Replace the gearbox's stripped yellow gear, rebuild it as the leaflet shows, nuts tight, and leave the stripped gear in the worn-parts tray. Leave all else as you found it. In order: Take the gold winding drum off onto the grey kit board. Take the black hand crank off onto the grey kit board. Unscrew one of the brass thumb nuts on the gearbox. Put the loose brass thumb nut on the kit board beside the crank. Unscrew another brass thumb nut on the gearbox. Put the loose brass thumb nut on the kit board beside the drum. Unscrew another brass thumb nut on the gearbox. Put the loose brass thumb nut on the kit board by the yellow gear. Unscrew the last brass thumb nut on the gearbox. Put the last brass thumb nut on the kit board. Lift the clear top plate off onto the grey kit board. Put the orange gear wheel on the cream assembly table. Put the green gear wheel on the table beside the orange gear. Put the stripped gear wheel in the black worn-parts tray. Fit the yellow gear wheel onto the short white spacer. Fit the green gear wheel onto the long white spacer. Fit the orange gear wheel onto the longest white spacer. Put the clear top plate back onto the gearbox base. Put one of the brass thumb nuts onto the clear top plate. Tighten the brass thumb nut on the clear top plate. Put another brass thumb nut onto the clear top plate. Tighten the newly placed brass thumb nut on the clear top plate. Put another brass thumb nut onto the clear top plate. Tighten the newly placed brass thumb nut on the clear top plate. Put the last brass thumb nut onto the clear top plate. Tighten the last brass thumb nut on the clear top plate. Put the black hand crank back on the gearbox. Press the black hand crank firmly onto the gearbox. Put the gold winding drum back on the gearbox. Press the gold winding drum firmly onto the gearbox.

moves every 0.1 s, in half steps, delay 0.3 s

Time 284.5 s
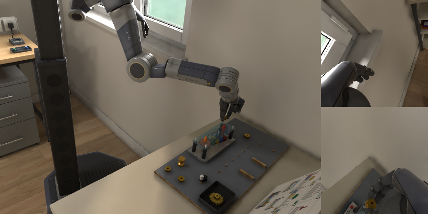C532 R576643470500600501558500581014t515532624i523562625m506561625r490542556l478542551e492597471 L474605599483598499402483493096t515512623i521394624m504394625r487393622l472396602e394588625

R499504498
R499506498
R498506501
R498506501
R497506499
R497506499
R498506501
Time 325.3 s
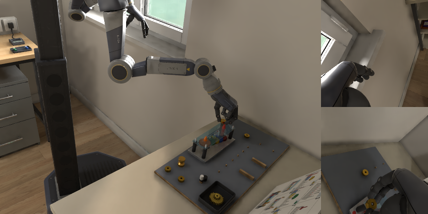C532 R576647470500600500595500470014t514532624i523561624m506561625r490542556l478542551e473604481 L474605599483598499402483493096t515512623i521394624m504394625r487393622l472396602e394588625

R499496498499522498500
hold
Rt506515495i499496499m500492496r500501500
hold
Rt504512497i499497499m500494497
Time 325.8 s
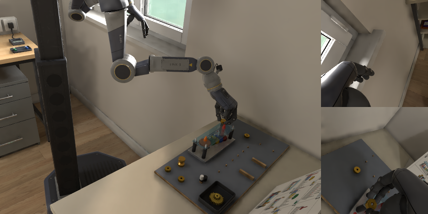C532 R576647470501600500584499446014t514532624i523561624m506561625r490542556l478542551e474604482 L474605599483598499402483493096t515512623i521394624m504394625r487393622l472396602e394588625

R502498499t501504499i500499499m500498499
R500498500501494502500t499499500i500501500m500501500r500499500
R499498498501462502500t500499499i500502500m500503500e493500488
R501496497500430500500t500498500i500503500
R499496498500418500500i500501500
R499498498502414499500
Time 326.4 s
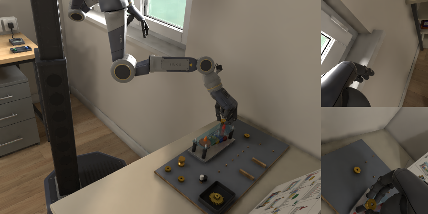C532 R576647470500600500591500457018t513529624i523562624m506562625r490542556l478542551e474604481 L474605599483598498402483493096t515512623i521394624m504394625r487393622l472396602e394588625

R497500499502410499500
R497500499500406500500
R498500501500402500500
R496500501502400499500t501500500m500502501r500499502l500499501
R496500499502420499500t502505501i500498501m500497501r500498510l501497509
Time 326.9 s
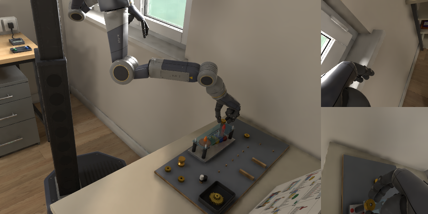C532 R576646469500600499592500538020t513528624i523563624m506564625r490542556l478542551e479602473 L474605599483598498402483493096t515512623i521394624m504394625r487393622l472396602e394588624

R496500501503460501500r500499510
Rt501502500i500502501m500499500
R494500502t501505498i500499499m500499499r500501501l500500501
R494500502500502500500t501511496i499496498m500497498r500500497l500500498
Rt502513496i499494498m500495498l501500497
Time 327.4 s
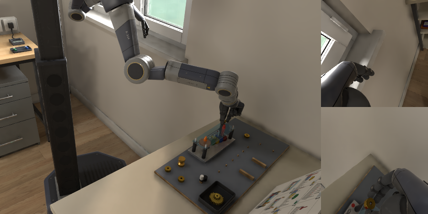C532 R576646469500600500558500581017t515530625i524563626m506561626r490540566l479539559e490596465 L474605599483598499402483493096t515512623i521394624m504394625r487393622l472396602e394588624

R498498501500518500500t502510497i499496499m500496498r500500497
R498498501500550500500t502511497i499495499m500495498r500500497l501501497
R499496503500572500500t503513496
R499494503500582500500t504514496i499494498r500500497l500500498
R499496503499584498500r500501497l500500498
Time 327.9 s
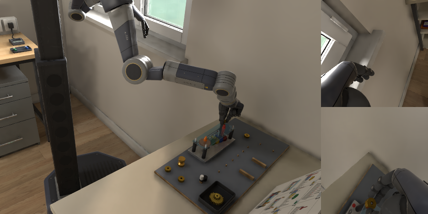C532 R576647469500600500572500569014t513533624i523563625m506560624r490540562l479539556e486599468 L475605599483598499402483493096t515512623i521394624m504394625r487393622l472396602e394588625

R499498503499582498500t507514496l500500498
R499498504499566498500t507516495i499492498m500494498r500501497l500501498
R499498504499534498500
Rt510515495r500501498l500501499
hold
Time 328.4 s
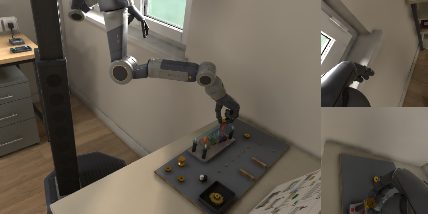C532 R576647469500600500600500504012t510533623i523562625m506560624r490541558l479540553e474604478 L474605599483598499402483493096t515512623i521394624m504394625r487393622l472396602e394588625

hold
R499498504500516500500t512516496r499501499l500501499
R499498504500532500500
R499498504500538500500
R499498504499534498500t513515495i498492497m499496498r500501500
R500498506499520498500t513513496i499493498m499498499
